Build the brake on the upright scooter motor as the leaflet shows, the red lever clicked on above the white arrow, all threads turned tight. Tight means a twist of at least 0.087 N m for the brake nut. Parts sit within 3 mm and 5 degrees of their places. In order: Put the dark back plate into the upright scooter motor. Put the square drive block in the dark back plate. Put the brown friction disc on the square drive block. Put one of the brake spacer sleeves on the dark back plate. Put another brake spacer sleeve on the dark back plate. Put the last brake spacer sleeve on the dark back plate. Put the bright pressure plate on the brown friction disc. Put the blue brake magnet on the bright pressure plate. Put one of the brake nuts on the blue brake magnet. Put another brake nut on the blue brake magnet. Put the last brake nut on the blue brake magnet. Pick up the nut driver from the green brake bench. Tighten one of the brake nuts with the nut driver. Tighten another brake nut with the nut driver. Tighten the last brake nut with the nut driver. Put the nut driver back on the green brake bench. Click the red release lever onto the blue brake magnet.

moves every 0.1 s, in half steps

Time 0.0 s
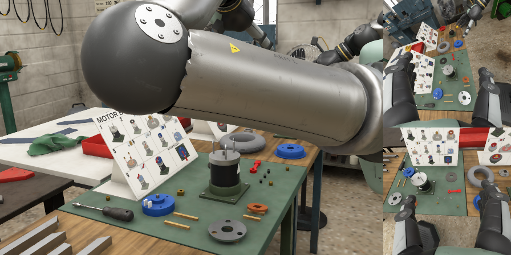C517 R585554540427561530538500593126t500425645i523574647m500574647r477574647e708493495 L528511458526547584578541453126t500576645i523426647m500426647r477426647e490509330

R502498499 L502498499
B502497502
B508491506
B516482511
B525473516
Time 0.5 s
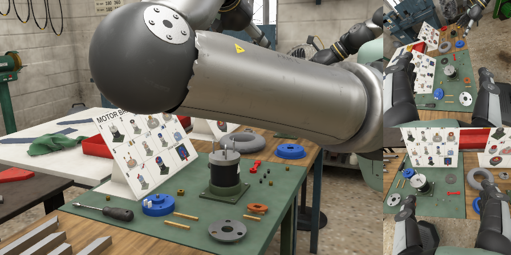C517 R583554543426561529536500593126t500425645i523574647m500574647r477574647e706493502 L527511459524547585579541455126t500576645i523426647m500426647r477426647e491509333

L502502512 B532466521
B537461525
B541455528
B543453530
B543454530
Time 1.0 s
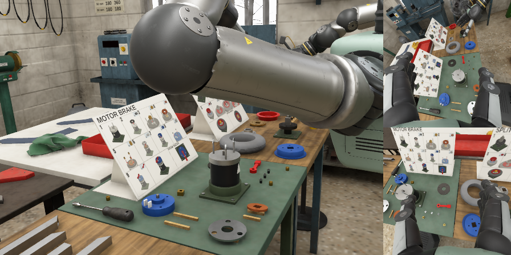C517 R566555574424561520526500597126t500425645i523574647m500574647r477574647e695493540 L519511485515547587584541463126t500576645i523426647m500426647r477426647e497509351

B543454530
B540457527
B536462524
B531467521
B523474516
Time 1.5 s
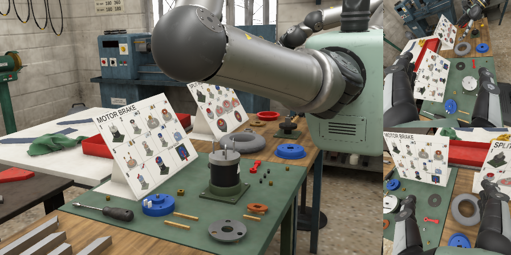C517 R548555598422561513517501599126t500425645i523574647m500574647r477574647e679493577 L510511505507547588587541471126t500576645i523426647m500426647r477426647e501509370

B515483511
B507492505
hold
L502498490
hold
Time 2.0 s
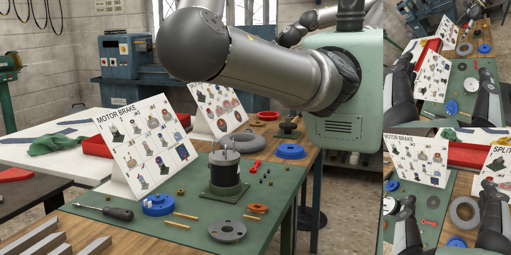C517 R546554600422561512516500599126t500425645i523574647m500574647r477574647e676493584 L510511506506547588587541473126t500576645i523426647m500426647r477426647e502510374

hold
hold
hold
hold
hold
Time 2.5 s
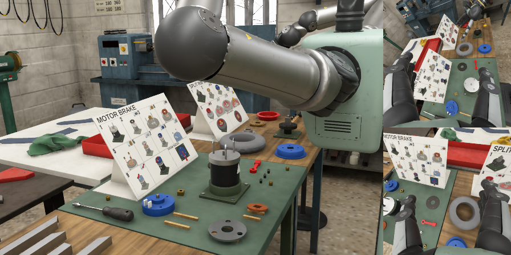C517 R545555601422561512516500599126t500425645i523574647m500574647r477574647e676493585 L509511507506547588587541472126t500576645i523426647m500426647r477426647e501509374

hold
L491516492495492494500
L476534487488480486500
L462554480486470480500
L454566474485462476500
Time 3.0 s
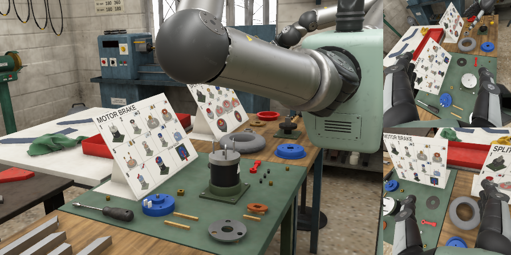C517 R545555601422561512516500599126t500425645i523574647m500574647r477574647e676493585 L503520504497554584594529485126t500576645i523426647m500426647r477426647e501510373

L448574470484454475500
L447576469484452475500
L447576472488450476500
L447578472490448479500e495502504
L447576472494448481500e495502507
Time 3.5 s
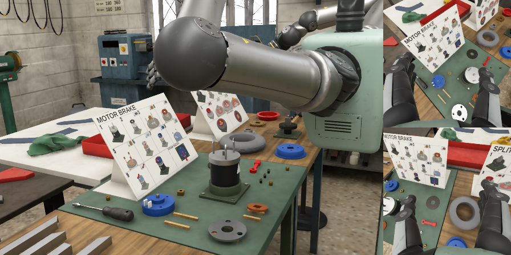C517 R545554601422561512516500599126t500425645i523574647m500574647r477574647e676493585 L487541496475566571596507528126t500576645i523426647m500426647r477426647e501513373

L448576470496448483500
L450576472500448484500
L447578472502446487500
L447578472505444490500
L447578472509444492500
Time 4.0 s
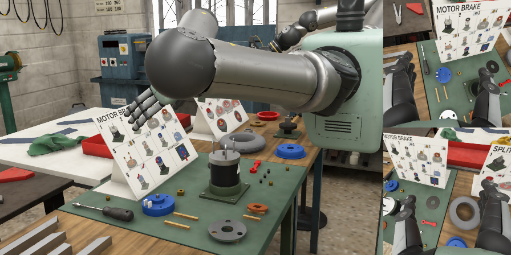C517 R545554601422561512516500599126t500425645i523574647m500574647r477574647e676493585 L472563488452569554571494571126t500576645i523426647m500426647r477426647e497516376

L448576473512446495500e480512522
L448578470513446497500
L450572472517450499500
L452570475518454500500
L465554480514464501500
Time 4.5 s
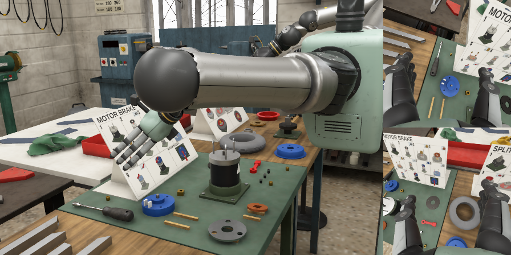C517 R545554601422561512516500599126t500425645i523574647m500574647r477574647e676493585 L458583481433564537532480593126t500576645i523426647m500426647r477426647e492522382

L477536485510476502500
L488516492505488503500
L497504497
hold
hold
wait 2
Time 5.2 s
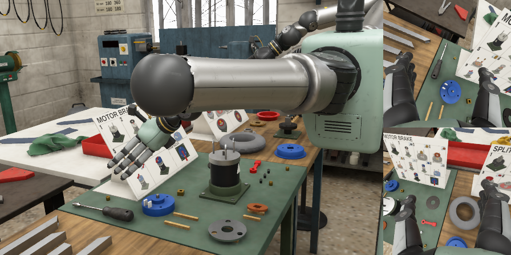C517 R545554601422561512516500599126t500425645i523574647m500574647r477574647e676493585 L455586479429562533524477594126t500576645i523426647m500426647r477426647e490525385

hold
L503496497
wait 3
Ri500502499r500502499
Ri500510496r500510496
Ri500517491r500517491
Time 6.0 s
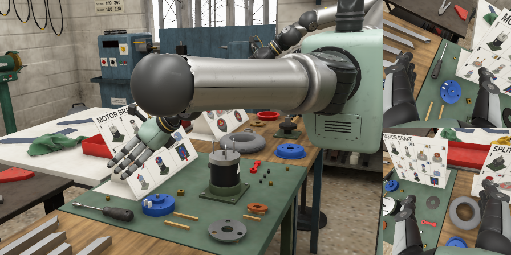C517 R545554601422561512516500599126t500425645i523577646m500574647r477577646e676493585 L455586479429562533525477594126t500576645i523426647m500426647r477426647e490524385

Ri500515492r500515492
Ri500516490r500516490
Ri500515489r500515489
hold
hold
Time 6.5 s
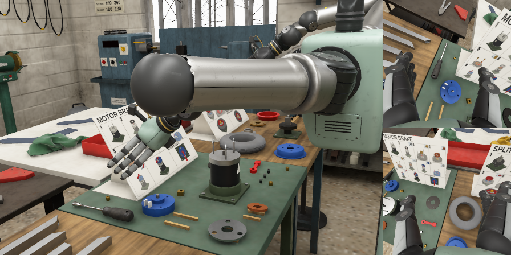C517 R545554601422561512516500599126t500424645i523601631m500574647r477601631e676493585 L455586479429562533525477594126t500576645i523426647m500426647r477426647e490524385

hold
hold
R502500499496502501500
R502502499490506503500e499512508
R501504502483508504500e503522513
R500506503477512504500e504532520
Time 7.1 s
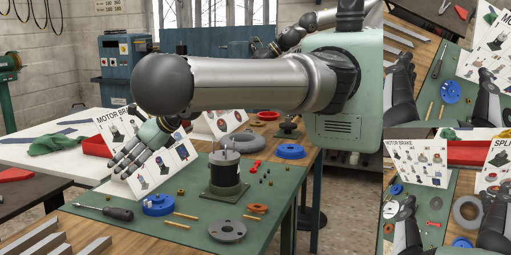C517 R545555601421561510520510597126t500424645i523601631m500574647r477601631e676495586 L455586479429562534525477594126t500576645i523426647m500426647r477426647e490524385

R497508500471516506500e504540523
R495512497463518505500e503548529
R492516494456518506500e497554531
R487520490450520506500e493560535
R480522483446520504500e487566540
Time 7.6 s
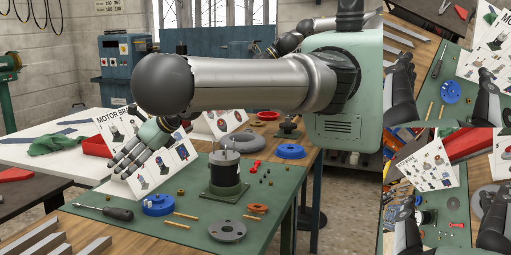C517 R543559600419559501533545583126t500424645i523601631m500574647r477601631e677509593 L455586479429562534525477594126t500576645i523426647m500426647r477426647e490524384

R475524474440520501500e477570544
R470526465436520496500e466570547
R465526456434518493500e455568546
R459526448433516489500e444566548
R457526440435514482500e435556550
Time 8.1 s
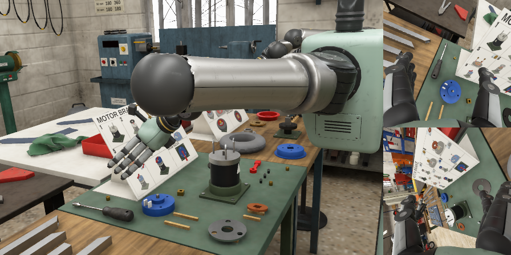C517 R534567590421557479548580537126t500424645i523601631m500574647r477601631e667527605 L455586479429562533525477594126t500576645i523426647m500426647r477426647e490524385

R455524428435512476500e420546547
R457524421439510468500e413538543
R460522419445510463500e403526540
R464520418451512458500e396508536 Le501498502
R473520418459512451500e394492530
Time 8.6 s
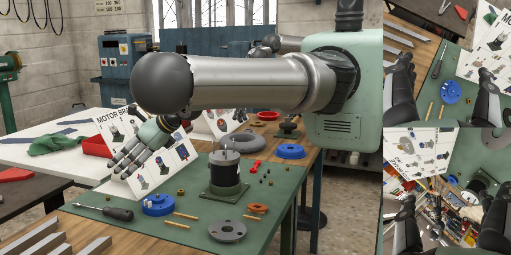C517 R522574566438563452576563484126t500424645i523601631m500574647r477601631e643535616 L455586479429562533525477594126t500576645i523426647m500426647r477426647e490524385

R479518426466514445500e388478522
R486520434476518444500e391462511
R493522446486522444500e399452505
R499520459493526443500e401444495
R504518471500528445500e406434485
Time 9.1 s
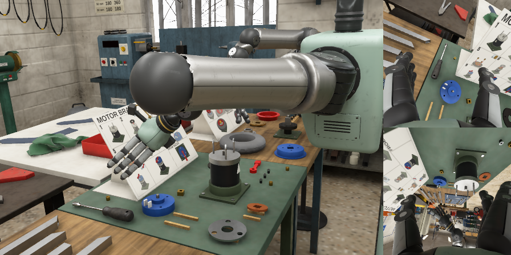C517 R520581551467580450590512459126t500424645i523601631m500574647r477601631e615525618 L455586479429562533525477594126t500576645i523426647m500426647r477426647e490524385

R507514486508532448500e415428478
R508510501515536453500e426426471
R509506511520538459500e433426465
R510502521523540465500e448426463 L503498500
R511498528524540469500e455430459
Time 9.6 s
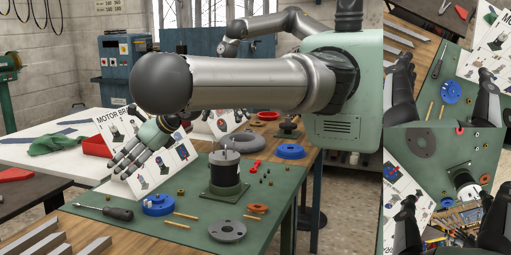C517 R522583554488595473570488429126t500424645i523601631m500574647r477601631e597505610 L455586479429562533525477594126t500576645i523426647m500426647r477426647e490524385

R510492531523538475500e462436459
R509488532523536481500e469444461
R509486532522534486500e477450464
R509486529519530489500e480458467
R508486525516524491500e483466470
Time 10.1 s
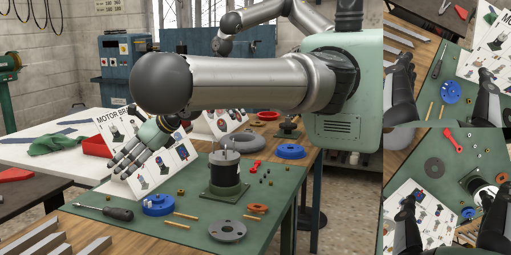C517 R524581562498600493544494410126t500424645i523601631m500574647r477601631e591490600 L455586479429562534525477594126t500576645i523426647m500426647r477426647e490524385

R506488519513518494500e486476478
R503492513510512497500e491484484
R504496507504506499500e495492491
hold
hold
hold
